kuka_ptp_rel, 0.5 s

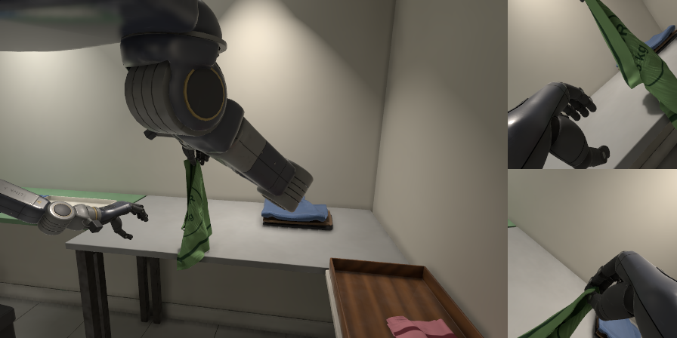R joints 23 57 -75 102 8 -67 54, 573 14 1082, 44 13 -89, 85 25 46, 0, tips 15 51 119, 19 58 126, 3 55 125, -12 51 122, -27 52 109. L joints 76 59 -139 97 -73 -34 130, 479 177 877, 57 -20 -80, -75 27 -60, 54, tips 15 -12 124, 21 -81 125, 4 -81 125, -13 -82 121, -28 -84 109. Torso joints 657. Base. Camera -263 -401 1259, 95 24 -21, 25 -97 2

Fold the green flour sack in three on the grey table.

R: PTP_REL {A1 -0.43, A2 0.44, A3 -0.48, A4 -4.47, A5 0.38, A6 4.83, A7 -0.21}
L: PTP_REL {A1 0.01, A2 0.03, A3 0.01, A4 0.05, A5 0.05, A6 0.01, A7 -0.03}
L: GRIP(54.6)
